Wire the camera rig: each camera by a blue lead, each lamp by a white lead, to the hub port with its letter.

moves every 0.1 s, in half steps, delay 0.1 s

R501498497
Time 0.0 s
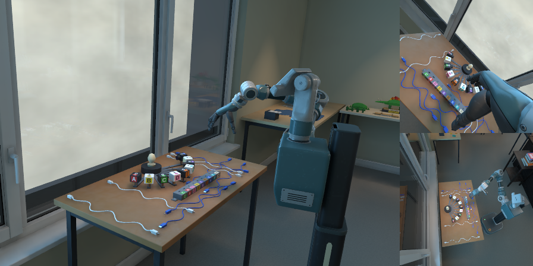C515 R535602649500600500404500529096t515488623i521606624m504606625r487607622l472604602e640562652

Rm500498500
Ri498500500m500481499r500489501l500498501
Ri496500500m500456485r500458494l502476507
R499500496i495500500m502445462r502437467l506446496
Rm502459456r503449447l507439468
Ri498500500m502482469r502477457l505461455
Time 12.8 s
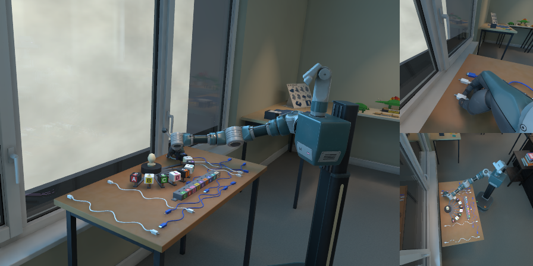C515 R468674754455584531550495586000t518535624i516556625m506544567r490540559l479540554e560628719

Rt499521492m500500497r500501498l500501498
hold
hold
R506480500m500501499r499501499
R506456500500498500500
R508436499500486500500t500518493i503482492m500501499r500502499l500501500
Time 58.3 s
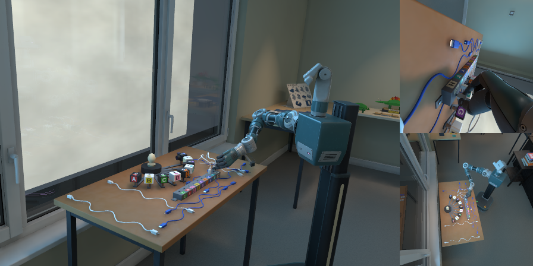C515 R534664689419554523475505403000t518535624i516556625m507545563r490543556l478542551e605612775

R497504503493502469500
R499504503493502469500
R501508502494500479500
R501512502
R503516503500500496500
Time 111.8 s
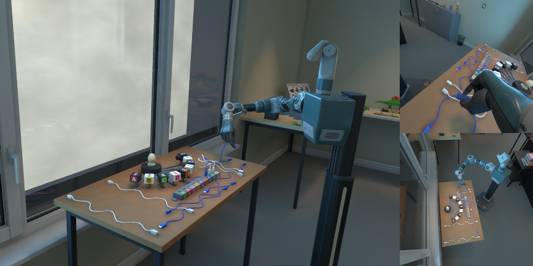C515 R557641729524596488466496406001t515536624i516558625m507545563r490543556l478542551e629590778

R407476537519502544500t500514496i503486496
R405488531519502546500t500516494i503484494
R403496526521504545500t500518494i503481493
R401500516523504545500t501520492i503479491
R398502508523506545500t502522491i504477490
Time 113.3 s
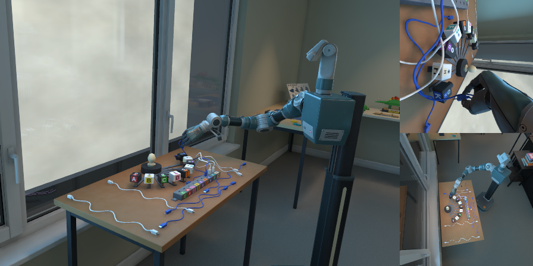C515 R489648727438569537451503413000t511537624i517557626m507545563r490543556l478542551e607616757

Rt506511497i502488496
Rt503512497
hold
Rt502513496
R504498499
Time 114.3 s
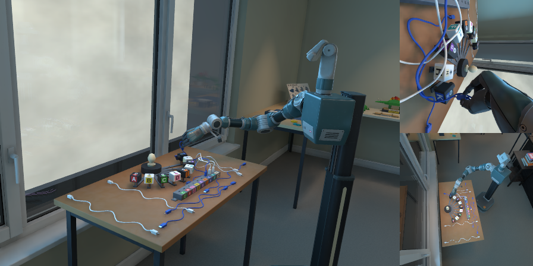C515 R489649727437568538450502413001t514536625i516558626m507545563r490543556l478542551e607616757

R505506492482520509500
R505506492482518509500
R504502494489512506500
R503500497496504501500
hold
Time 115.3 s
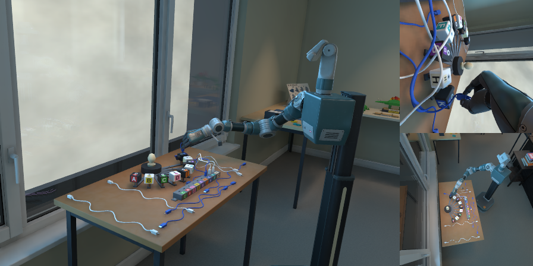C515 R490650726438570535441487421001t514536625i516558626m507545563r490543556l478542551e611622754

R496500501
R496504500
R496504500
R497504497
R497502497
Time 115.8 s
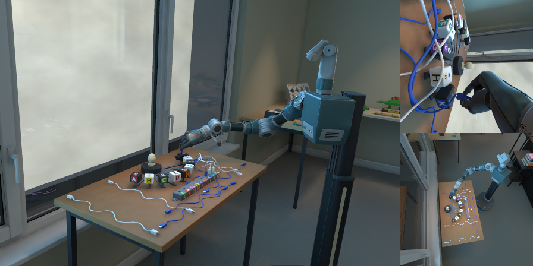C515 R488651727437570534442487420001t514536625i516558626m507545563r490543556l478542551e610621755

R500502496
hold
R506502498
R506500500
R507500502
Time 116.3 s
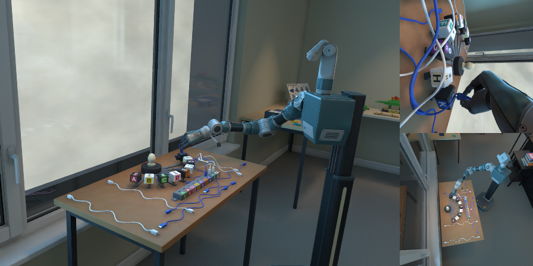C515 R488652726437570534442487420001t514536625i516558626m507545563r490543556l478542551e609621754

R503502501
R502502499
R503502497
R505502496t502515495i503484495
Rt502518494i503482494
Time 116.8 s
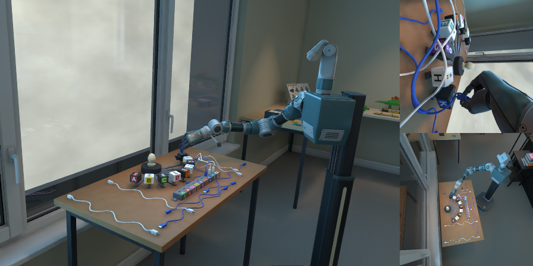C515 R488652727437570534442487420001t514536625i516558626m507545563r490543556l478542551e610621755

Rt503520493i504479492
R502502499t503523491i504477490
Rt503524490i502474488
Rt504525489i499473487
R504500499500500500500i503473488
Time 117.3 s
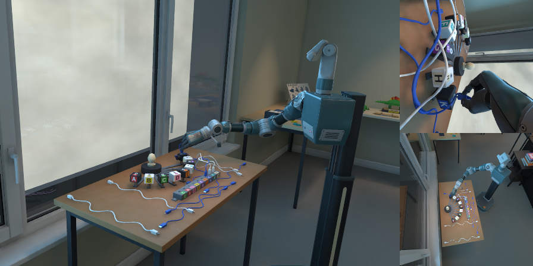C515 R489653726437570534442486420000t512537624i518558626m507545563r490543556l478542551e610622755

hold
hold
R502498499
hold
hold
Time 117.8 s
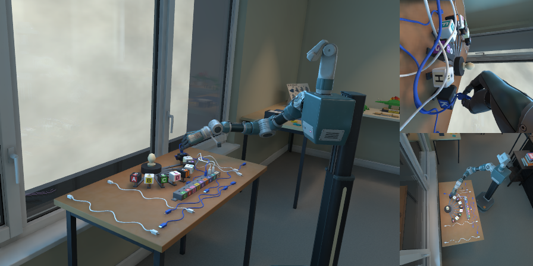C515 R489653726437570534442486420000t512538624i516559627m507545563r490543556l478542551e610622755

Rt506520492i504476490
Rt505513496i502483494
Rt505512497i503485495
hold
Rt504513496
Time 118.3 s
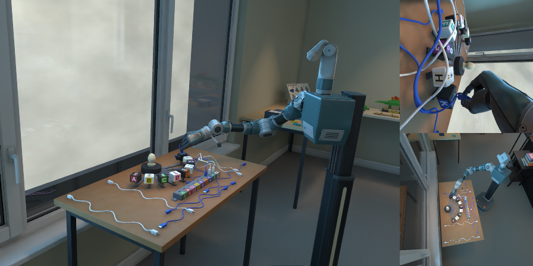C515 R489653727437570534442486420000t512537625i516559627m507545563r490543556l478542551e610622755

hold
hold
hold
hold
hold
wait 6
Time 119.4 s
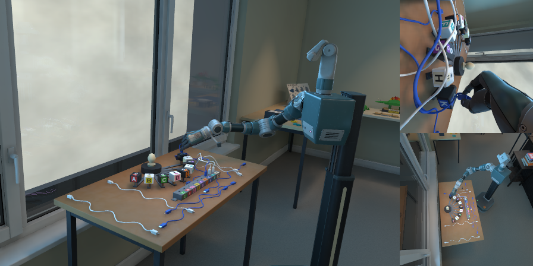C515 R489653727437570534442486420000t512537625i517559627m507545563r490543556l478542551e610622755

hold
hold
hold
hold
hold
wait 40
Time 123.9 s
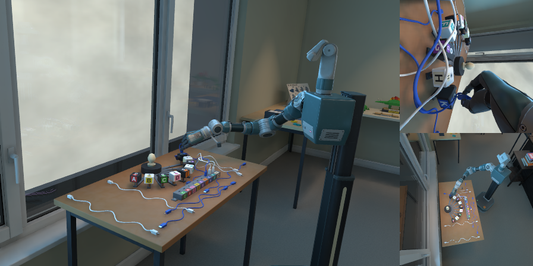C515 R489653727437570534442486420000t512537624i517559627m507545563r490543556l478542551e610622755

hold
hold
hold
hold
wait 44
R503502501
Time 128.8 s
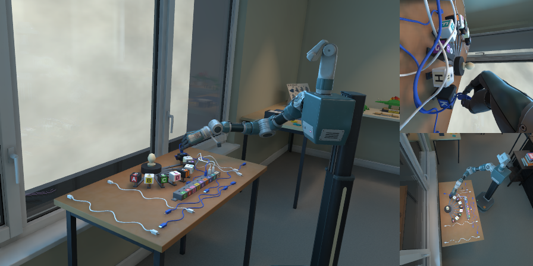C515 R489653727437570534442486420000t512537624i517559627m507545563r490543556l478542551e610622755

R505508502t505515495i502482493
R505510502t505516495
R505512502t505519493i503478491
R503514503t506522492i504475490
R503514503t506525490i504473488
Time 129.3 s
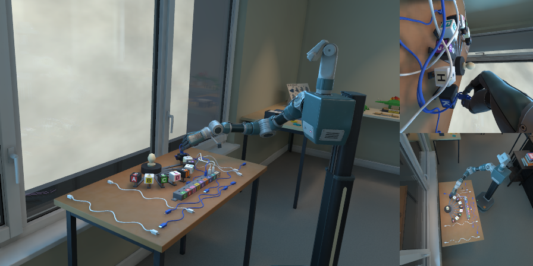C515 R489654727436569533442486420000t511538624i517559627m507545563r490543556l478542551e611622755

R502516506t507527488i504470485
R500516506t508530486i507467483
R504516509t509530486i507465482
R506514511
R507512508
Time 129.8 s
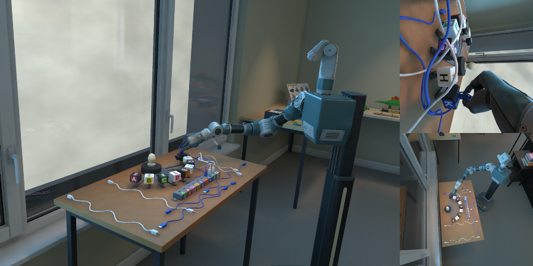C515 R489656727436569533443485419000t509540623i516559627m507545563r490543556l478542551e611622755

R508512505
R508514504
R505514502
R503514501
R500514504
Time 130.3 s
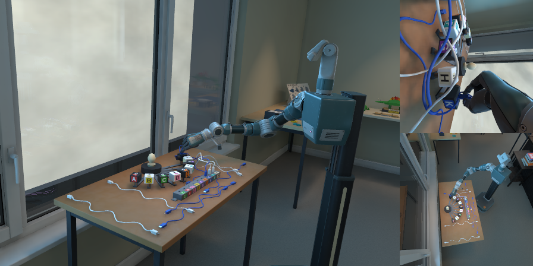C515 R489656727436569533443485420000t509540623i515559627m507545563r490543556l478542551e611622755

R500514506
R502514510
R504514509
R505514509
hold
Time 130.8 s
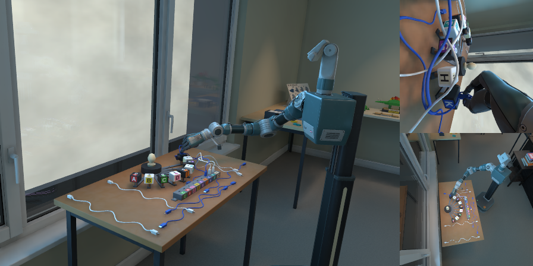C515 R489656727436569533443485419000t509540623i515559627m507545563r490543556l478542551e611622755

hold
R503508503t509526489i506468485m500500501r500500501l500500501
R502502499t508510496i503484493m500501503r500498503l501498504
R499500498t506492500i500502498m500499508r500499505l501498506
R502500499t506486501i499509499m500499509r500498505l501498507
R504498499t505485501i499510499
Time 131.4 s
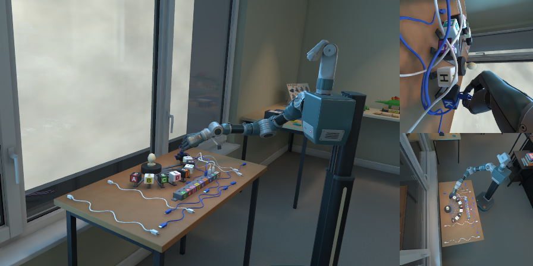C515 R489656727436570533442486420000t511538623i516560626m507545566r490541559l479540554e611622755

R506490498i499510500m500499504r500500502l500499503
R510470492t500497500i499508500m500500502r500500502
R517448487500500500500r500500502
R527424486498500494500i500499500r500500502
R536406487491500486500i500497500r500500502
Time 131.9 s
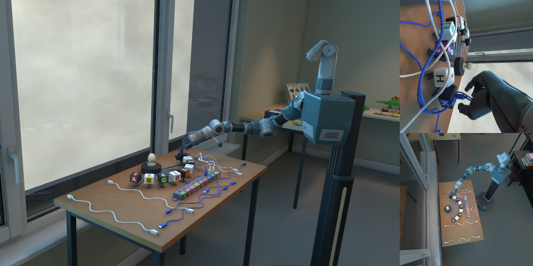C515 R491651726437570534442486420019t515524624i515572625m507544574r490541564l478539559e612621756

R541398491485500476500
R547408495478500465500i500498500
R549434501474498459500
R551462504473498457500
R553482506473498457500
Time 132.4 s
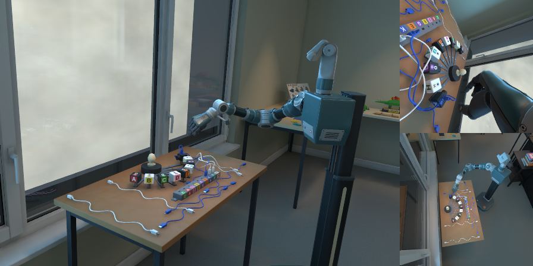C515 R502629724456587522440489421017t515524624i515569625m507544574r490541565l479539559e610609764

R561492503473498457500
R568498498473496457500
R575500495473496457500
R579500494473496457500
R579500494473496457500
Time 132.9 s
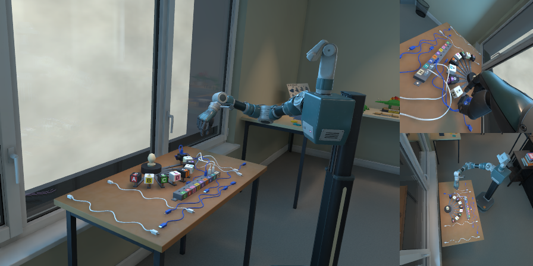C515 R520628724493600499439495421017t515524624i515569625m507544574r490541566l479539559e611604767

R575506495473496457500
R570516497473496457500
R565532501474496459500
R562552500472496459500
R557580498472496459500
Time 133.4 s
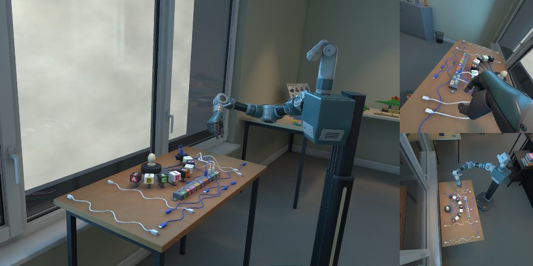C515 R540631723531592476441499420017t515524624i515569625m507544574r490541566l479539559e616604769

R550604496475496462500
R536610493481496471500
R524600491486498480500
R516578492494498489500
R512558493499498496500
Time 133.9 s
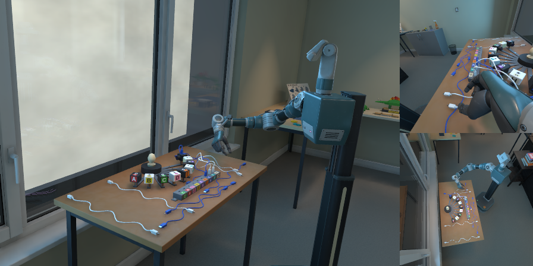C515 R552655722557572460443500418017t515524624i515569625m507544574r490541566l479539559e617615763

R507530495
R505510496
hold
hold
hold
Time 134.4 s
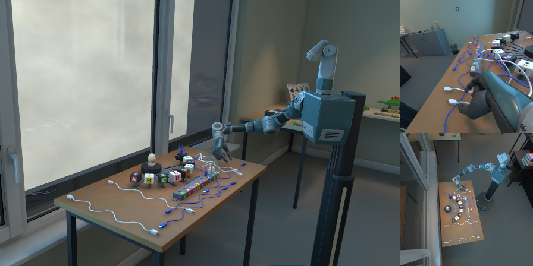C515 R553663721558571460443500418017t515524624i515569625m507544574r490541566l479539559e617618761

hold
R500498500
hold
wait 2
R523508483498498501500
R546520468496494501500
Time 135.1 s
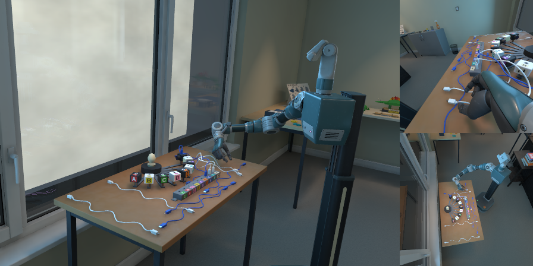C515 R553663722558571460443500418017t515524624i515569625m507544574r490541566l479539559e617618761

R554530463495490504500
R546532468495490504500e522510502
R530530476496492501500
R517528487498494501500
R508524493
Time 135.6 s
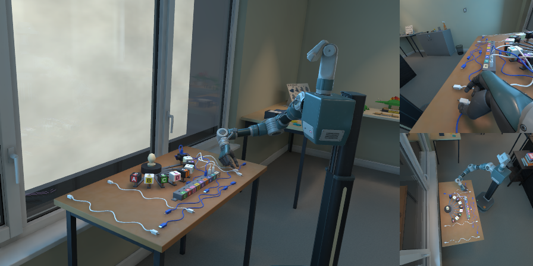C515 R564670714560570462449496414017t515524624i515569625m507544574r490541566l479539559e624621762

R503518497
R500510500
R498504501
R494502502
R491502505
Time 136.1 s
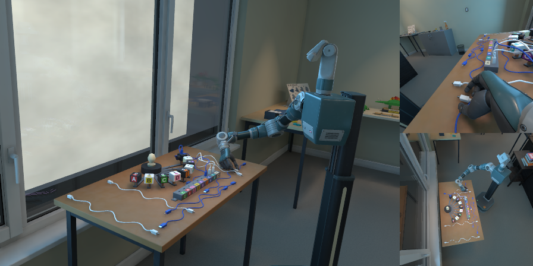C515 R564674714560570462451495413017t516525624i515569625m507544574r490541566l479539559e623623760

R493504505
R496504501t497500500
hold
Rt496502500i500499500
Rt498511498i502489498m500500498r500500499l500500499
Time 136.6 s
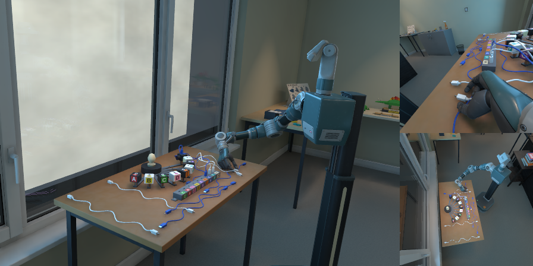C515 R562675715560570462451495413017t518525624i515569625m507544574r490541566l479539559e621623759

Rt499520494i503481494m500500497r500500497l501500497
R501502497499500503500t499520494i503481494m500500497
R503500497t499514495i501488496m500500497r500500497l501501497
Rt499511497i501491498m500500497r500500497l501501497
Rt499513496i501488496m500500497
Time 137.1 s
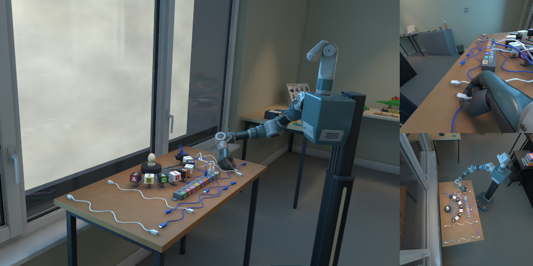C515 R562675715559571462451495413000t518536622i517558623m507544570r490541562l479539556e621623759

R504502499t500514495i502487495m500500497r500500497l500500498
R504504499t500515495i502485495m500500497l500500498
Rm500500497r500501497l500500498
R503504497
Rm500500497l500501499
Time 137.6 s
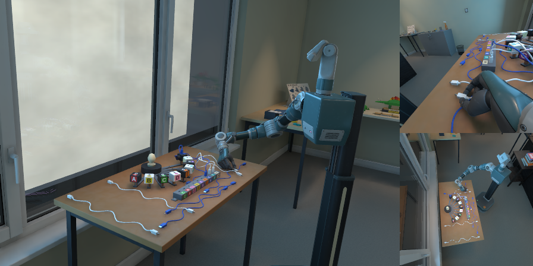C515 R562675715559571462451494413000t518537623i516558624m507544565r490541558l479540552e621623759

Rm500501498r499501499
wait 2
R503480497t499515494r500501499l500501499
R503454497503500501500
R498420501505500509500t500513496i502486495r500501499
R493398505511500517500t500507499i501492498
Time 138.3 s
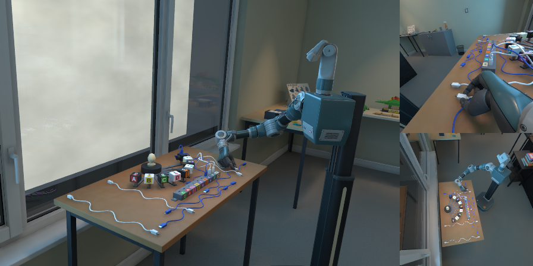C515 R562671715559571462451495413000t516537622i516559624m507545563r490543556l478542551e622622761

R481384511517500528500t501505499i501494498
R467380519522500537500
R450388527524500542500i501494498
R439402531527500543500t500507498i501493498
R428420536527498543500e474462510
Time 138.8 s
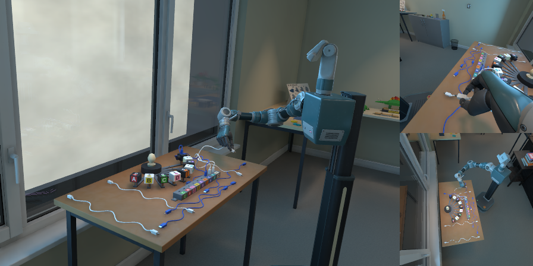C515 R554643720537589475452496412001t516536623i516559624m507545563r490543556l478542551e624607770

R418438537528498545500
R411456537528500545500
R408470534528500545500t501508498i501492498
R406484529528500545500t502511497i502490497
R407496520528500545500t502513496i502487496
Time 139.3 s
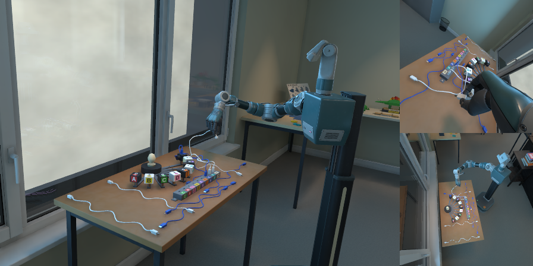C515 R530629730498600499454499411001t516536623i516559625m507545563r490543556l478542551e616602770

R415502506529500545500t502514495i503485494
R423506488529500545500t502516494i503483493
R437512462530500546500t502518493i503481492
R449524438528500545500
R458548417524498542500i503482493
